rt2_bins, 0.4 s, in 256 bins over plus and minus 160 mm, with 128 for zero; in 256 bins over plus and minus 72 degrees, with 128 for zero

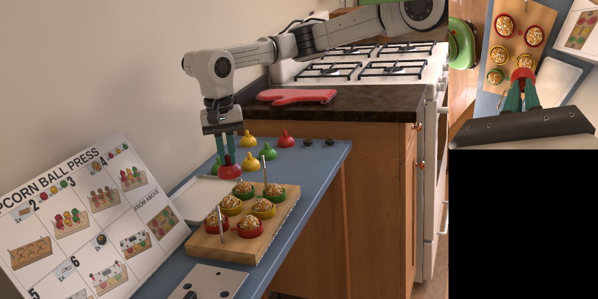R 789 95 165, 0 0 -100, 93 38 0, 13. Base. Camera 388 1077 598, 36 -86 -36, -93 -33 -14

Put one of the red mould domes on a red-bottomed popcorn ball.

0 134 193 105 127 128 129 254 128 128 128
